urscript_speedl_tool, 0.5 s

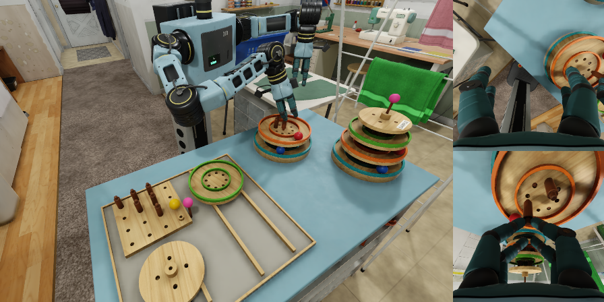R 216 392 680, 40 91 -8, 19 0 98, 6, tips 19 -12 131, 19 11 131, -19 11 131, -19 -8 130. L 288 331 881, 0 100 0, -23 0 -97, 112, tips 19 66 131, 19 -66 131, -19 -66 131, -19 66 131. Base. Camera 555, -2 63 77, 100 3 0

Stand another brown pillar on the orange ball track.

speedl(in_tool([0.001, 0.000, 0.002, 0.00, 0.00, 0.00]), a=5) # right
rq_move(255) # right
set_thumb([0.000, 0.000, 0.000]) # right
set_index([0.000, 0.003, 0.001]) # right
set_middle([0.000, 0.002, 0.000]) # right
set_ring([0.000, -0.002, 0.000]) # right
speedl(in_tool([0.000, 0.000, 0.000, 0.00, 0.00, 0.00]), a=5) # left
rq_move(0) # left
set_thumb([0.000, 0.000, 0.000]) # left
set_index([0.000, 0.000, 0.000]) # left
set_middle([0.000, 0.000, 0.000]) # left
set_ring([0.000, 0.000, 0.000]) # left
set_base([0.000, 0.000, 0.000])
